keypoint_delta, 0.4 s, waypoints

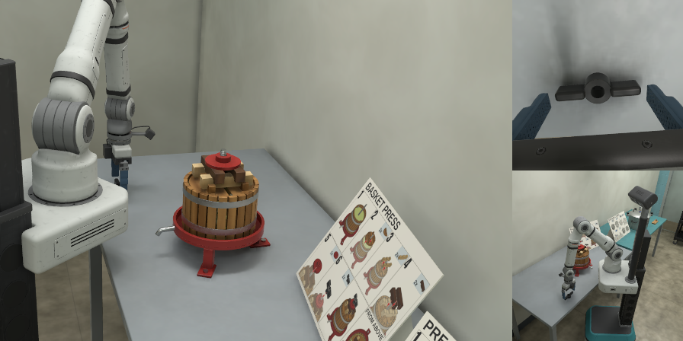R -335 833 1791, 0 100 -1, 38 -1 -93, 110. Base. Camera 1629, 3 39 92, 100 -8 0

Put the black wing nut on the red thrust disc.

R501524499499500500501500501 B499500500
